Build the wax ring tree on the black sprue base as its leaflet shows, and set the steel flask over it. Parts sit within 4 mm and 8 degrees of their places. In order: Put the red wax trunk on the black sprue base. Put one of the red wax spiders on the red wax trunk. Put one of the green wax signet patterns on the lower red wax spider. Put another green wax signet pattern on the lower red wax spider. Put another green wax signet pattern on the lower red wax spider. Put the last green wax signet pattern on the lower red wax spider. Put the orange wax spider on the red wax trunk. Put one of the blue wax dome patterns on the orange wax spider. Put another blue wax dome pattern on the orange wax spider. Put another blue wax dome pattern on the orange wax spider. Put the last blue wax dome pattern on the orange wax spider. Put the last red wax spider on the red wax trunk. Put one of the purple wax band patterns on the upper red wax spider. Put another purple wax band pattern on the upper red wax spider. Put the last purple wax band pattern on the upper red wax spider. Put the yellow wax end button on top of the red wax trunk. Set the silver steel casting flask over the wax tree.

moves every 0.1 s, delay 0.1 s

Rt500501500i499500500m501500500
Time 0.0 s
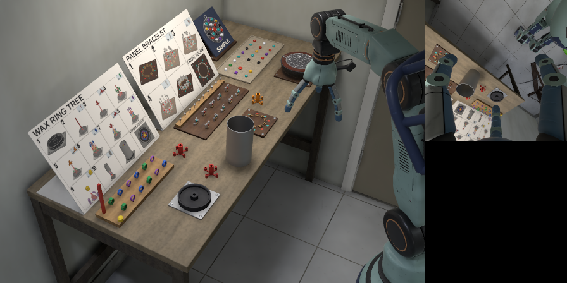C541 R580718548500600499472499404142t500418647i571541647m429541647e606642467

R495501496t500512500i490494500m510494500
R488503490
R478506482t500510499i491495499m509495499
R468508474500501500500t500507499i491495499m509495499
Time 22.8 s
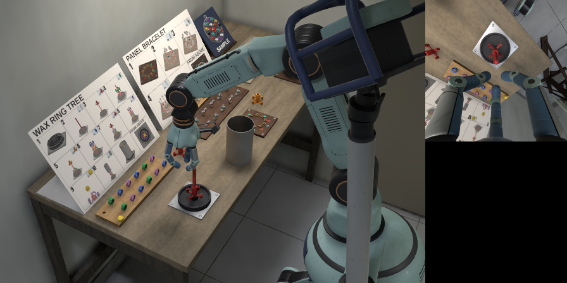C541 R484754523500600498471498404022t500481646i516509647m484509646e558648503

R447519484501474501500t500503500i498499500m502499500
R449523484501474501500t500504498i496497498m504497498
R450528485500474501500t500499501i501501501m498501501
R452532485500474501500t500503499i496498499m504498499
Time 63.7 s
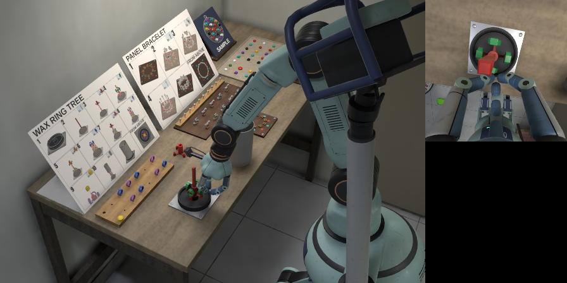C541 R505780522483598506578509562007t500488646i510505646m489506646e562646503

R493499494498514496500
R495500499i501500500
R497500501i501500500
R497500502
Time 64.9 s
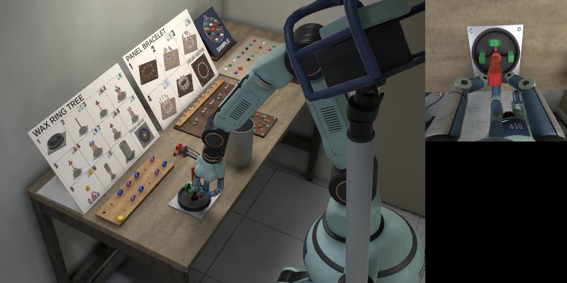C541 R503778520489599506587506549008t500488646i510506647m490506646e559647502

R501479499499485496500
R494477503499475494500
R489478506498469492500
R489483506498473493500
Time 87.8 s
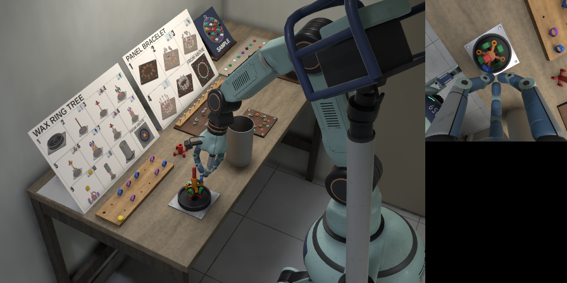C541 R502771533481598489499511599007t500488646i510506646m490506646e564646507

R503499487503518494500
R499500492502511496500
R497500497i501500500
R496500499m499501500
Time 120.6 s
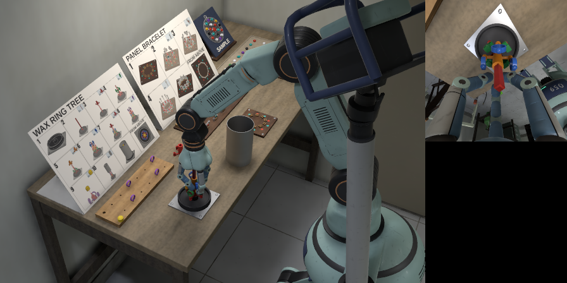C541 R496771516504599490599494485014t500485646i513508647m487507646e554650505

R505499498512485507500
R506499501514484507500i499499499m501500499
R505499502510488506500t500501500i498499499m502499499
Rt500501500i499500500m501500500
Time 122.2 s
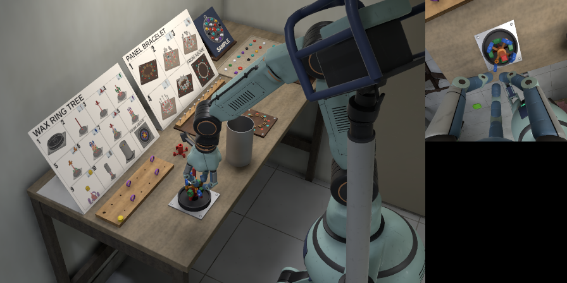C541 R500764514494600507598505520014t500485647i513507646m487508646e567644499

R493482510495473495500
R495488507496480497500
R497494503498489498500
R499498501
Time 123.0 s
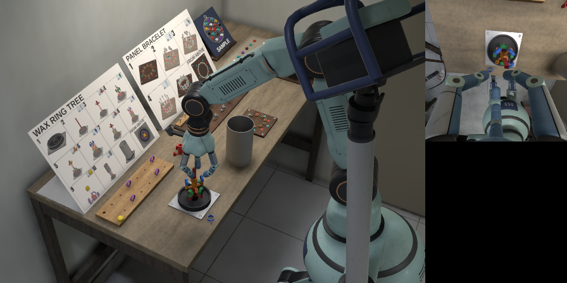C541 R497756518500600499581501558029t500478647i519511646m480511646e566644500

R496492511499472500500t500503500i498499500m502498500
R495490515498462500500t500501499i498499499m502499499
R494491518498456501500t500502500i498499500m503498500
R493494520498453501500t500502500i498499500m501499500
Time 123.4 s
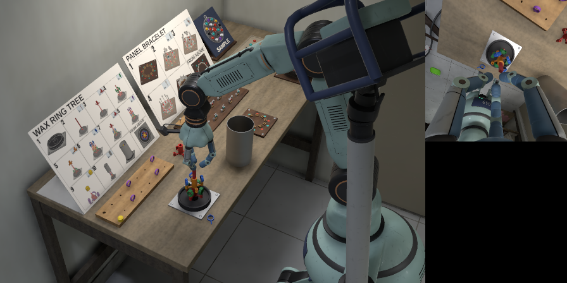C541 R495752523500600497546503589014t500485646i513507646m487508646e565645501

R494498520498453501500t500501500
R493502520498452502500t500501500i499499500m501500500
R494509517498453502500
R495514514498452502500
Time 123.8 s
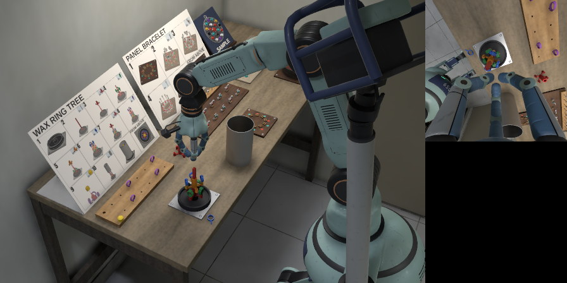C541 R492752532501600494477507597010t500488646i511506647m488507646e561647505

R496518512498453503500i499499500m501499500
R497520510498453504500t500501500
R497520509497455504500i499500500
R497519508497460503500m501500500
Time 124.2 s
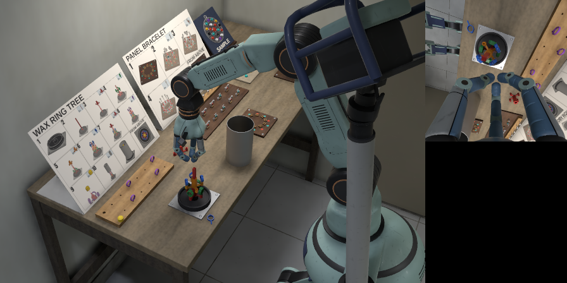C541 R491759536502600491425507566008t500488647i510505647m489506646e555651509

R498518505499471502500m501500500
R500518500500482502500
R501517497500492501500
R501515496
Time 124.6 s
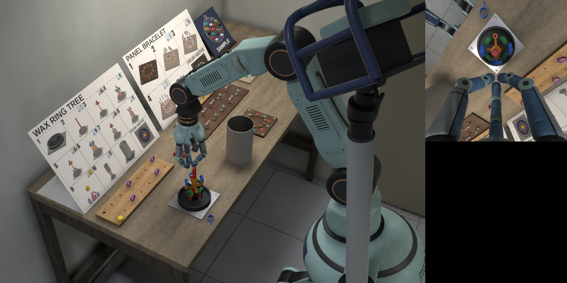C541 R490768538503599489403506525007t500489647i510506647m490506646e551654512

R501509496
R501503496
R501500495
R501500495
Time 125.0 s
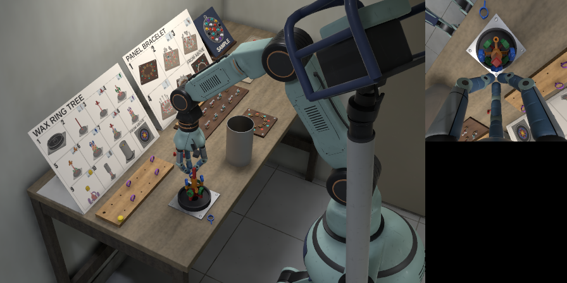C541 R490771536503599489403506525007t500489647i510506647m490506646e549655512

R501500497
R501500498
hold
R500500499
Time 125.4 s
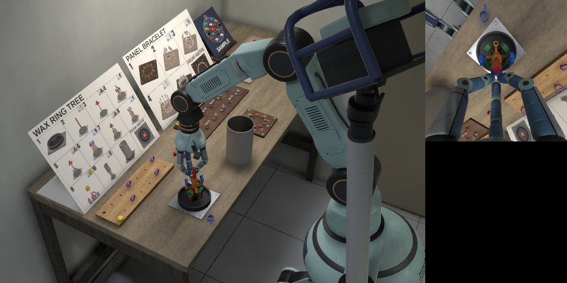C541 R491771535503599489403506525007t500489647i510506647m490506646e550654512

hold
hold
hold
hold
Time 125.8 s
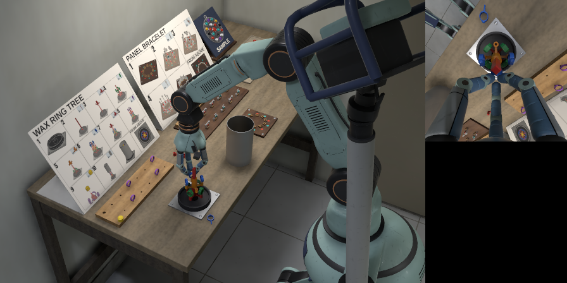C541 R491771535503599489403506525007t500489647i510506647m490506646e550654512

R499495506
R498489510500501500500t500494500i506503500m495503500
R498483507501508500500t500488500i510506500m490505500
R499479501504516500500
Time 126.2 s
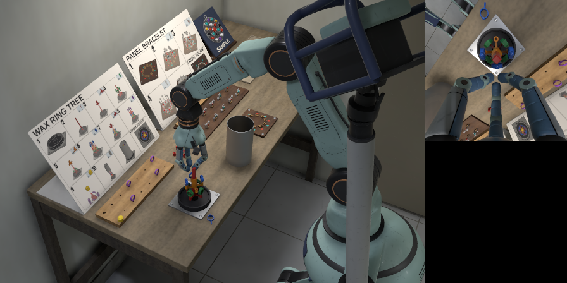C541 R490768537503599489404505527012t500485647i512507646m488507646e550654512

R502477493506525500500
R504477488507530500500
R504482489506527500500
R502488492504519501500
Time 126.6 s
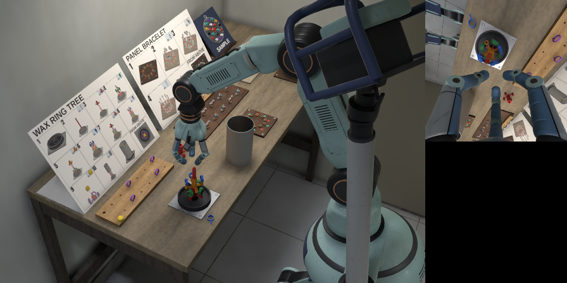C541 R491758534500600498420501561029t500477647i519511647m480511646e557649507

R500494496502510500500
hold
hold
R504496493500493500500t500505500i496497500m504498500
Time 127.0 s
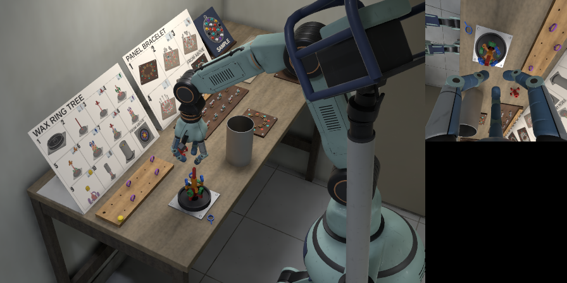C541 R491756533500600501429499571030t500477647i520512647m480511646e560648505

R509491484500485500500
R515488474500478500500t500505500i496497500m504498500
R519490467500472500500t500505500i495498500m504498500
R519499465500468500500t500505500i495498500m504498500
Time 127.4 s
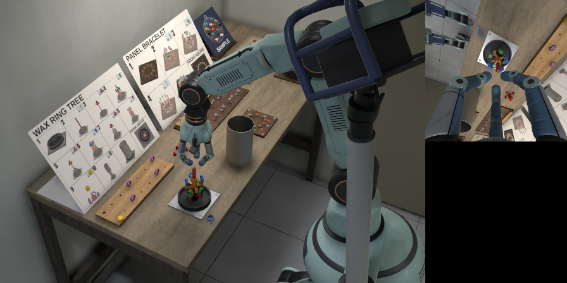C541 R496752525499600501414499550020t500483647i516509647m484509646e565645502

R517510468500467499500t500505500i495498500m504498500
R513525476500467499500t500505500i495497500m504498500
R508536485500468499500t500505500i495497500m504498500
R506541489500469499500t500505500i495497500m504498500
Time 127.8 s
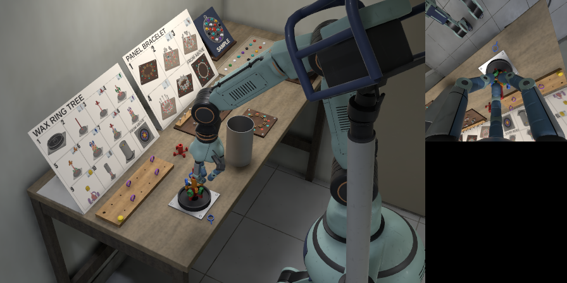C541 R502757513499600501400499509009t500488647i511507647m488507647e571643498

R505542490500469500500t500505500i495497500m504497500
R505541491500471500500t500505500m504497500
R505540491500472500500i497497499m505497500
R504533493500476500500t500503499i496497498m503498499
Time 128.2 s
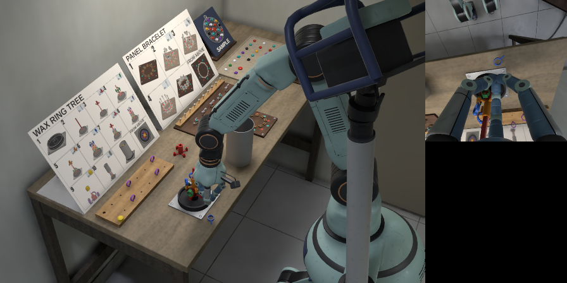C541 R505777509500600501409500460000t500493648i507505648m492505648e561646500

R503524494500482500500t500503498m503498498
R501512497500491500500t500504498
Rm503498498
hold
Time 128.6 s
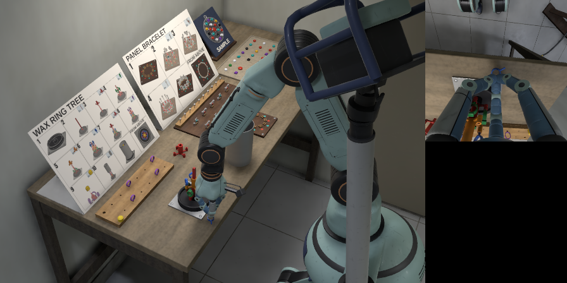C541 R506786507500600501420500440000t500493648i506505648m492504647e553650500

hold
R501504500
R501508500
R501510500
R501509500
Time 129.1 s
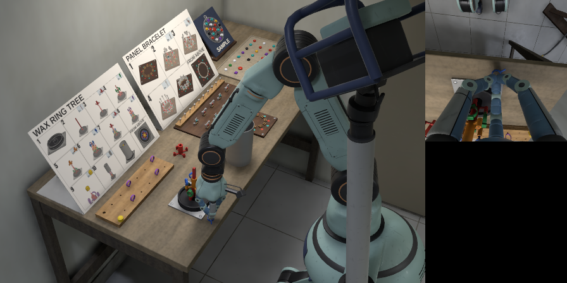C541 R506787507500600501419500441000t500493648i506505648m492504647e552651501

R501506500
hold
Ri496497498
hold
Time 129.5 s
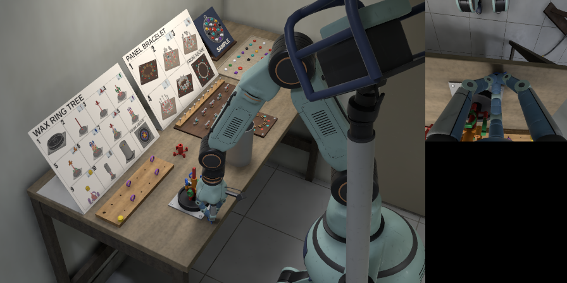C541 R507790507500600501419500441000t500493648i506505648m493504647e550652501

hold
R497501496
R495502492
R493502489
R492502488
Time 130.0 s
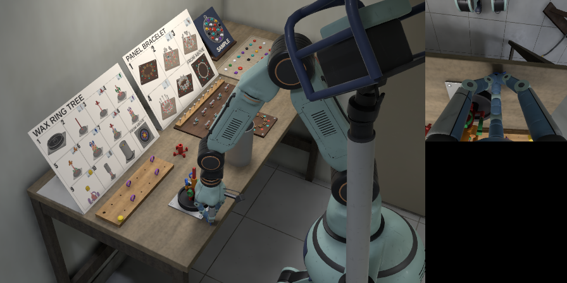C541 R505790505500600501419500441000t500494648i506504648m492504647e549652500

R491502487
R491502487
R492502488
R491502489
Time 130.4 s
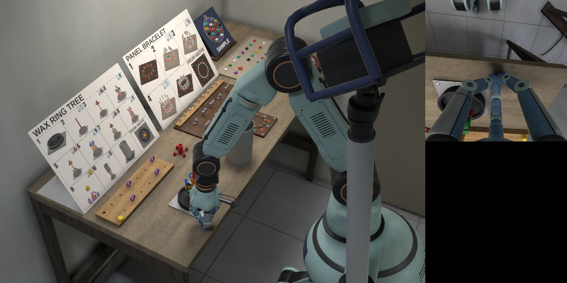C541 R502790500500600501419501441000t500494648i506504648m492504647e548653498

R490502489
R489502489
R489502489
R489502490
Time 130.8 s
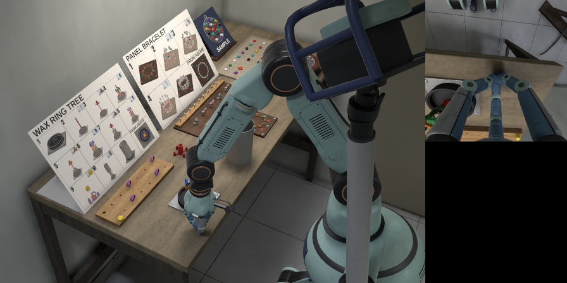C541 R498790496500600501419501441000t500494648i506504648m492504647e545654497

R489502490
R489502490
R489502490
R490501491
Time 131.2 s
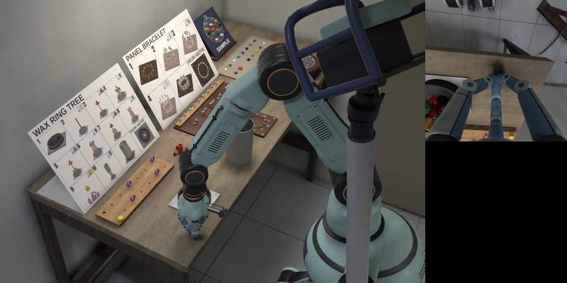C541 R494790491500600501419501441000t500494648i506504648m492504647e543656495

R494496494
R497490497499498501500
R499489499500490501500
R500491500500482500500
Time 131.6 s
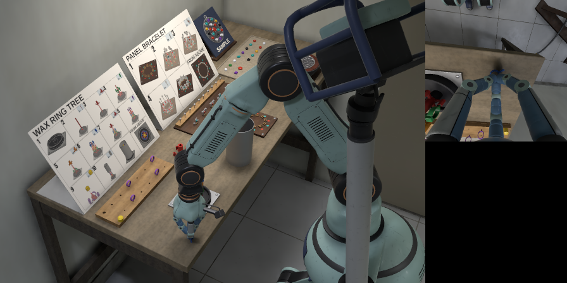C541 R491787489499600501421500438000t500493648i506504648m492504647e543656494

R500493500500476499500
R500494501500473500500
R500495500500473500500
R500495500501473500500
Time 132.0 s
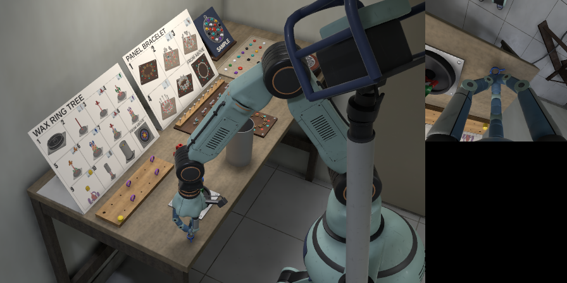C541 R491784489499600500444500417000t500493648i506504648m492504647e546654494

R500494500501473500500
R500494500500473500500
R500495500500473499500
R500495500501473499500
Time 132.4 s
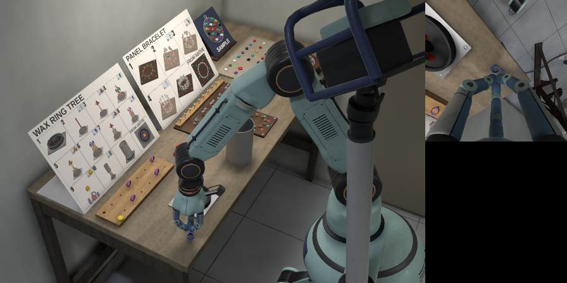C541 R491782489499600500487500401000t500493648i506504648m492504647e547653494

R500496500501476500500
R500496500500481500500
R500498500500489500500
hold
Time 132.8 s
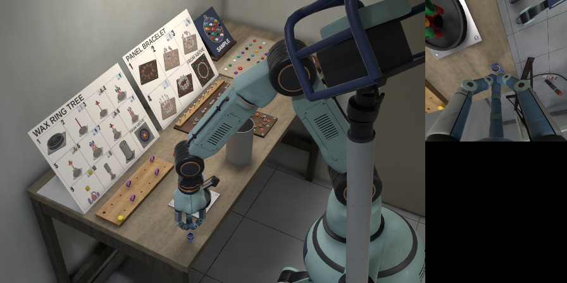C541 R491780489500600501519501402000t500493648i506504648m492504647e548652494

hold
Rt500503499
Rt500492503i506503502m494504503
Rt500470506i524513506m476514506
Rt500449505i548527504m452528504
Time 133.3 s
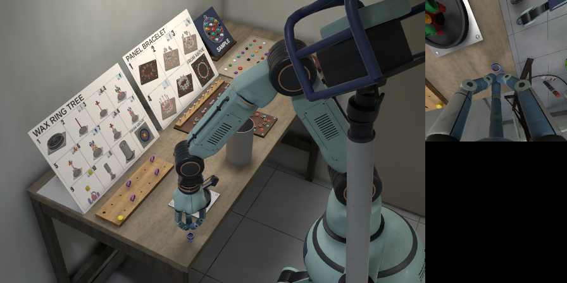C541 R491780489499600501520501402007t500489650i509506649m489506649e548652494

Rt500439497i551529499m450529498
Ri536521495m463521495
Rt500477493i524513492m478513493
Rt500489496
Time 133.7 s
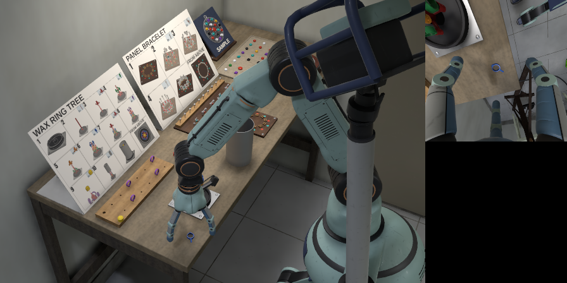C541 R491780489499600501520501402130t500424649i561536651m437537650e548652494

Ri507504497
hold
Rt500507501i495497500m504497500
Rt500514500i490494500m510494500
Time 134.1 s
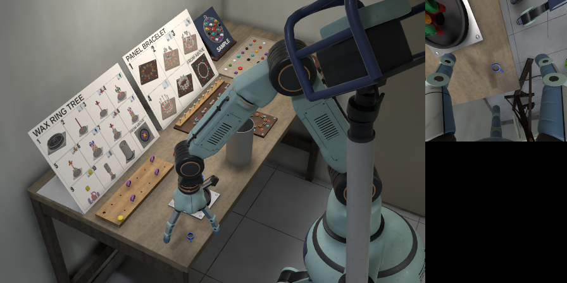C541 R491780489499600501520501402142t500416646i571541647m430541647e548652494

Ri490495500m510494500
Rt500509499i491495499m509495499
Rt500506500i491495500m509495500
Rt500505500i491494500m510494500
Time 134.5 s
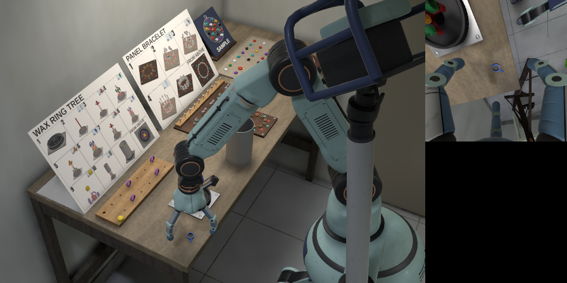C541 R491780489499600501520501402117t500432647i557533647m443533647e548652494

Rt500505500i490494500m510494500
Rt500507500i490494500m510494500
Rt500508500i490494500m510494500
Rt500509500i490494498m510494498
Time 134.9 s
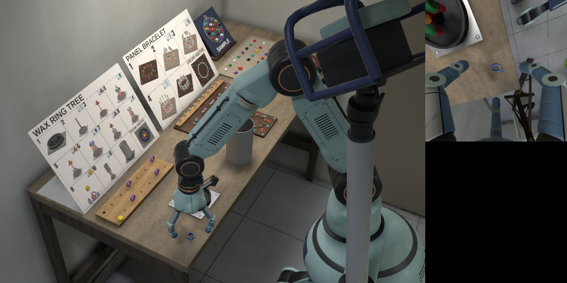C541 R491780489499600501520501402094t500440647i545526647m455526647e548652494

Rt500508500i490494494m510494494
Rt500508500i490494490m510494490
Rt500508500i489494488m511494488
Rt500511494i490495492m510495492
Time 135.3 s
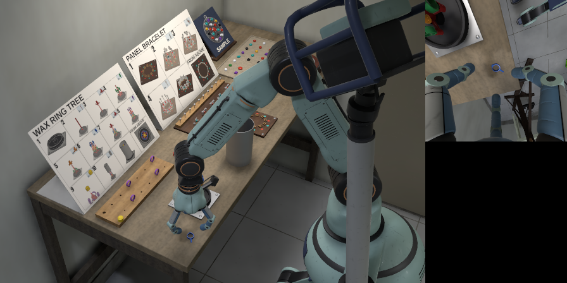C541 R491780489499600501520501402065t500451647i532518639m469518639e548652494

Rt500512491i491495496m508495496
Rt500512488i498499499m502499499
Rt500512491i497498499m503498499
Rt500509495
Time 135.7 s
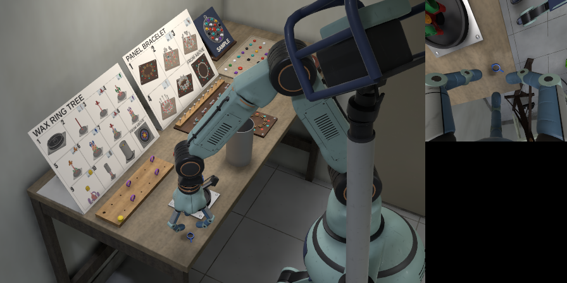C541 R491780489499600501520501402043t500465638i523513633m477513633e548652494

Rt500507498m502499500
Rt500494504m501499500
Rt500493503i499499500m501499500
Rt500503499
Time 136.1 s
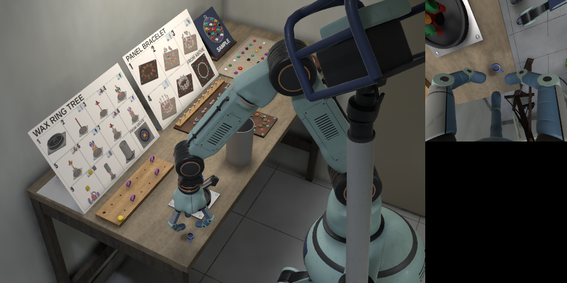C541 R491780489499600501520501402036t500472634i522512632m479512633e548652494

hold
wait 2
Ri500501500m500501500
hold
hold
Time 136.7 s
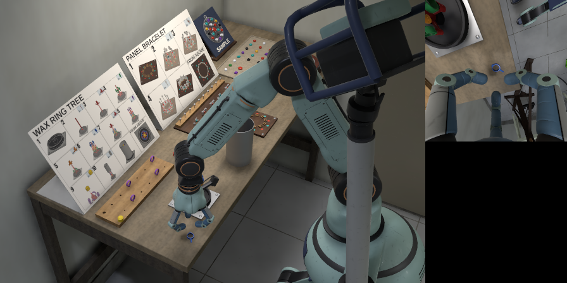C541 R491780489499600501520501402032t500475633i521512632m479512632e548652494

R501508501500499500500
R501515501500498500500
R501518501500498500500
R500516501500498500500
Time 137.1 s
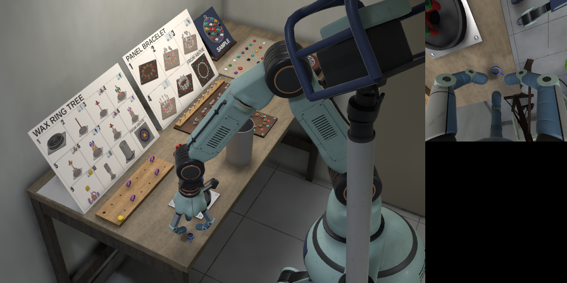C541 R492784489500600501522501402033t500475633i521513632m479513632e546653494

R501510501
hold
hold
hold
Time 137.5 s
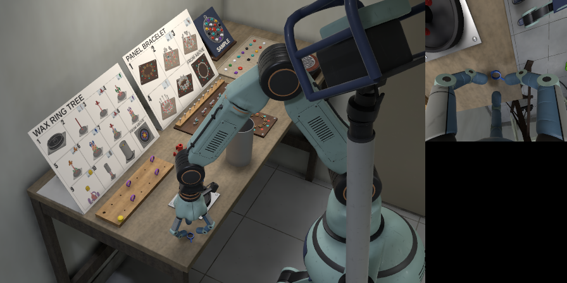C541 R492787490500600501523501403033t500475633i521513632m479513632e544655494

R500505500
R500511501
R499513501
R499512501
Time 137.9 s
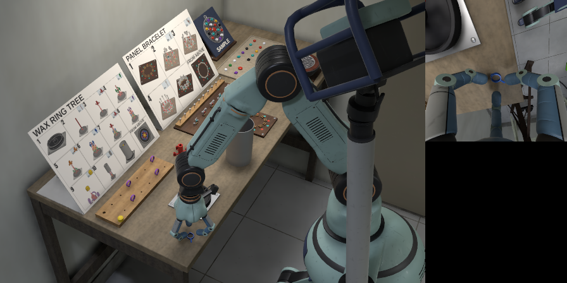C541 R492790490500600501523501403033t500475633i521513632m479513632e542656494

R500510500500501500500
R500509500
R500507500
R500506500
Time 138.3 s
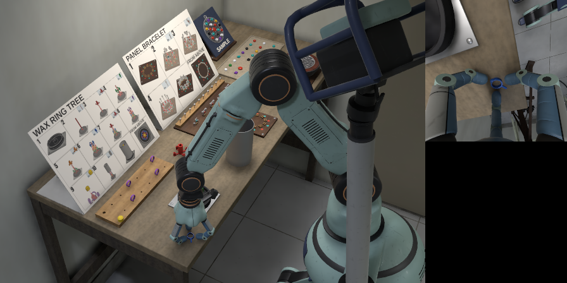C541 R492795490500600501522501402033t500475633i521513632m479513632e539659494

R500504500
hold
Ri501500501
Rm499499501
Rt500505500i497497501m503497501
hold
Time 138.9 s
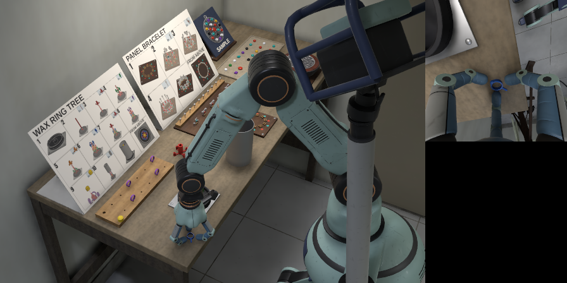C541 R492795490500600501522501402032t500476632i521513632m479512632e538660494

Ri496498500m504497500
Rt500503500i496498500m504498500
Rt500503500m504498500
Ri497498501m504498501
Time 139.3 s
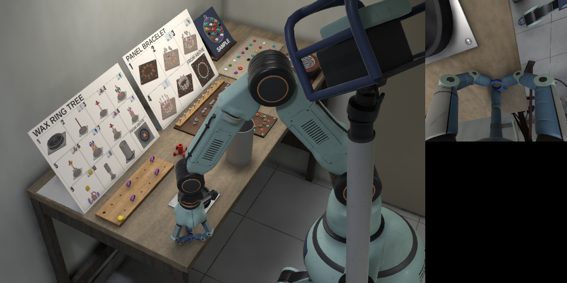C541 R492795490500600501522501402022t500481632i517510632m484509632e538660494

Rt500500501i501500501m500500501
Rt500499499i499499499m501499499
Rm501500499
hold
Ri499500500
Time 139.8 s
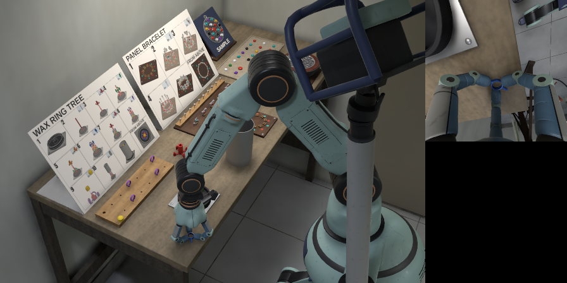C541 R491796490500600501522501402020t500482632i516509632m485508632e538660494

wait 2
R500498500
R500494500
R500492500
R501491500
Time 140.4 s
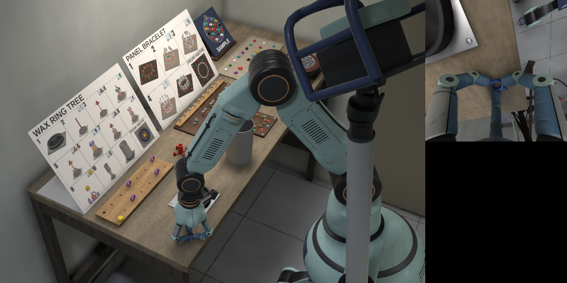C541 R491794490500600501522501402020t500481631i516509632m485509632e539659494

R500491500
R500491500
R500491500
R500492500
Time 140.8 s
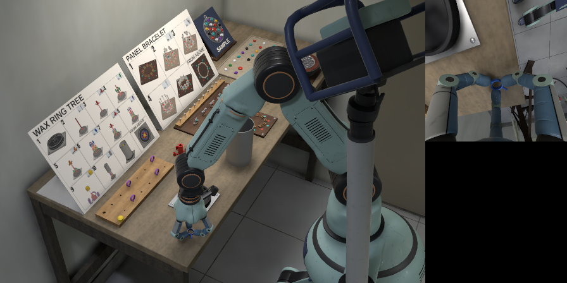C541 R492791490500600501522501402020t500481631i516509632m485509632e541657494

hold
R500499500
hold
hold
R500490500
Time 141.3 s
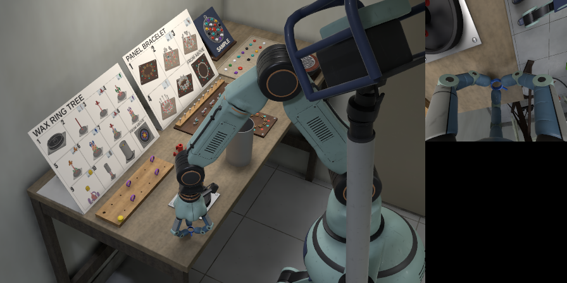C541 R492789490500600501522501402020t500481631i516509632m485509632e543656494

R500478499
R500464499
R501454500
R501449500
